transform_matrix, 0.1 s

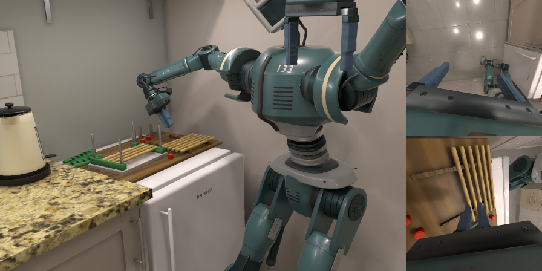R 123 -619 104, -19 53 -83, -28 78 56, 15. L 389 412 454, 0 0 -100, 0 -100 0, 110. Base. Camera 960 920 535, -53 -81 -27, -83 56 -4
right matrix: -0.941 -0.281 -0.189 0.123 -0.339 0.779 0.528 -0.619 -0.001 0.560 -0.828 0.104; gripper: 0.015
left matrix: 1.000 0.000 0.000 0.389 0.000 -1.000 0.000 0.412 0.000 0.000 -1.000 0.454; gripper: 0.110
base: 0.000 0.000 0.000

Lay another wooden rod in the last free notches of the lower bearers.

right matrix: -0.941 -0.276 -0.196 0.085 -0.338 0.765 0.548 -0.628 -0.001 0.582 -0.813 0.077
